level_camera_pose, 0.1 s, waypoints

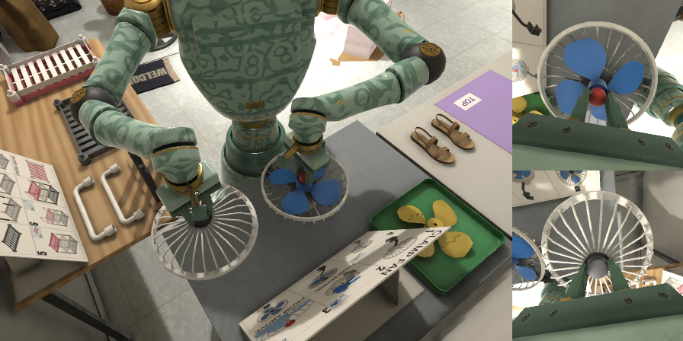R -163 627 368, 0 100 0, -79 0 -61, 36. L 77 713 522, 1 100 0, -55 0 83, 29. Base. Camera 875, -5 79 61, 100 7 0
R459657342500600500421500439036 L519678381501600500445500583029 B500500500

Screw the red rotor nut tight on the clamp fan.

R459657342499600500421499439026 L520678380501600500490500599000
